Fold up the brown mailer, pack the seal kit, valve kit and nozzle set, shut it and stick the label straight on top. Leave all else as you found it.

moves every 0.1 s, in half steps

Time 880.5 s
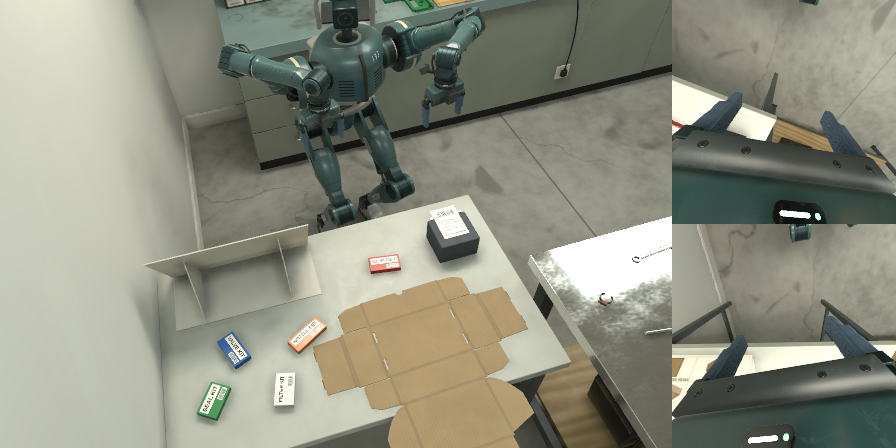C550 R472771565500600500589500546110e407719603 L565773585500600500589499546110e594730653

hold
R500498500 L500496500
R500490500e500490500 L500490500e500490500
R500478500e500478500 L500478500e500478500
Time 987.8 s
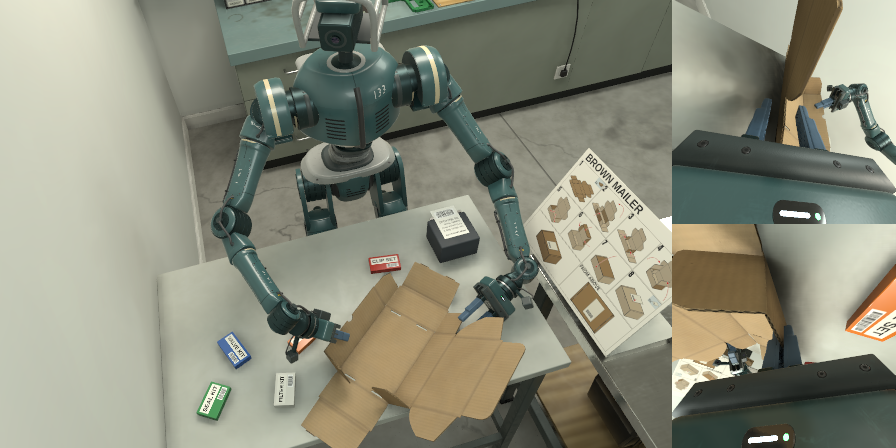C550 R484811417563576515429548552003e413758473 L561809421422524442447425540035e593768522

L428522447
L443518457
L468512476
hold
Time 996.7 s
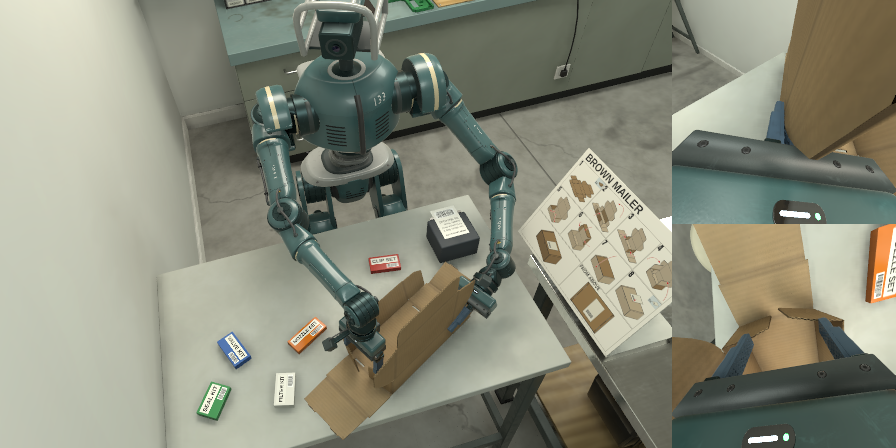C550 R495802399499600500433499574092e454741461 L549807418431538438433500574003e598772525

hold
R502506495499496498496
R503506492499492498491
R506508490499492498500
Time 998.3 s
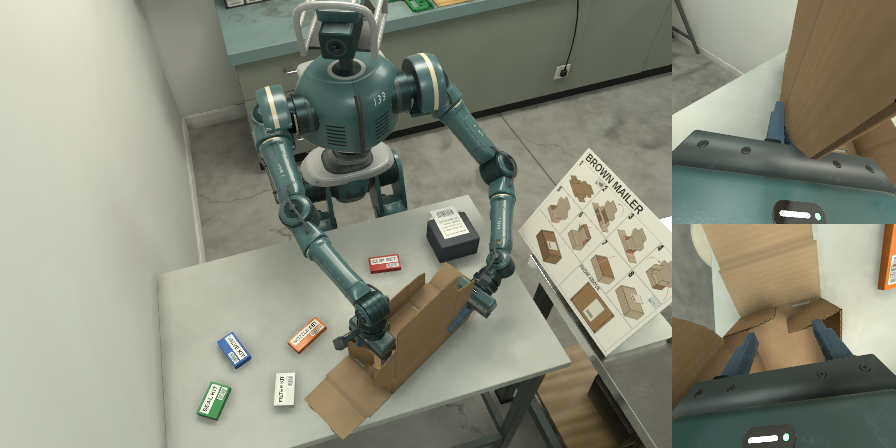C550 R501803400499600500434499575077e461741462 L549807418431538438433500574003e598772525

R503524505
hold
hold
hold
hold
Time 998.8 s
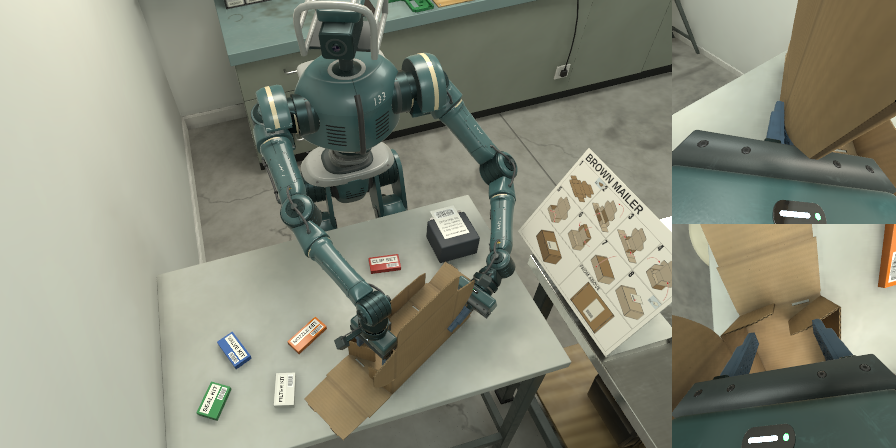C550 R502804400498600500433499575076e462741462 L549807418431538438433500574003e598772525

R497516499497504495500
R497512499494508492500
R494510496494516492500
R491512496495524494504
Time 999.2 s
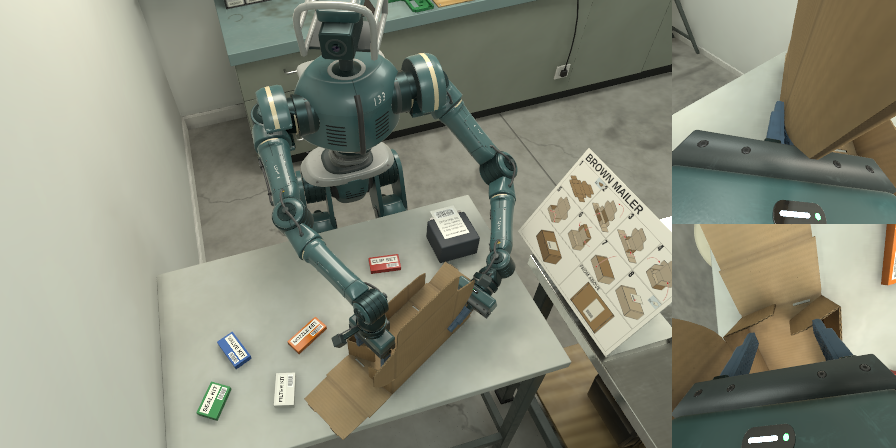C550 R501803400501600498438503578077e456742461 L549807418431538438433500574003e598772525

R492512493496528496500
R494514492499528498500
R495518494502524499500
R496520497503516501500
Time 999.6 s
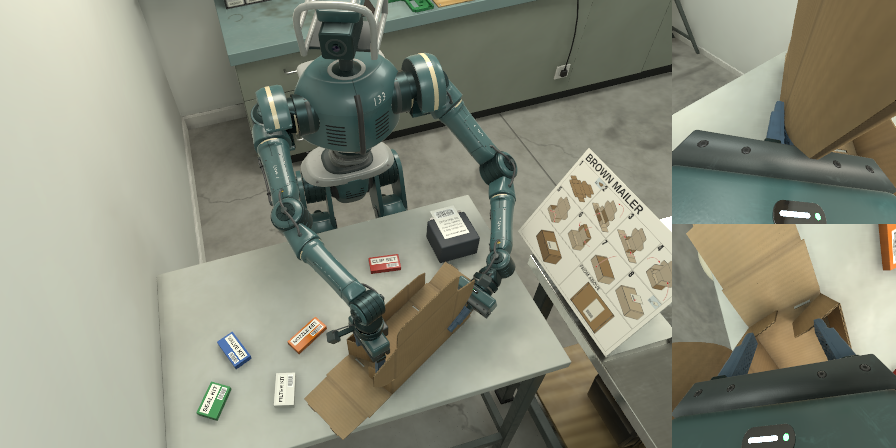C550 R499803398500600497453503588080e457742461 L549807418431538438433500574003e598772525

R499522498504508504500
R500524500504504504500
R498524501504502503500
R498524501
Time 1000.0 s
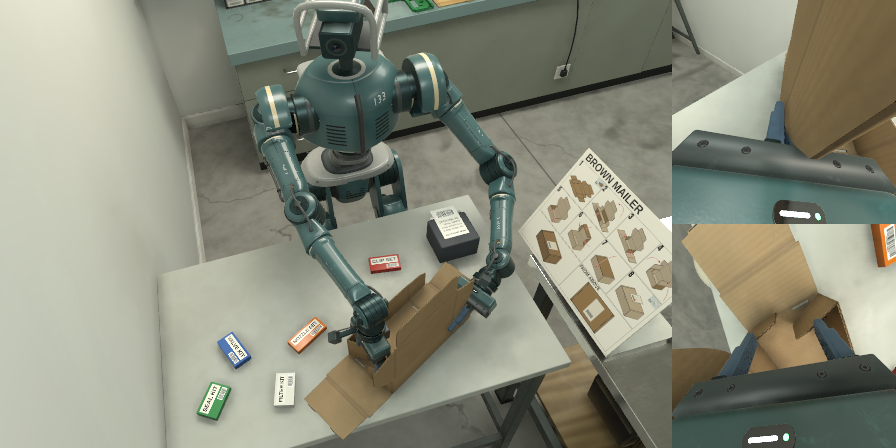C550 R499804398497600500455499589080e466739463 L548807418432538438433501574003e598772525

R501524502503496501500 L499502498501502502500
R502524504503490501500
R506526508504480498500
R512526510505472497500
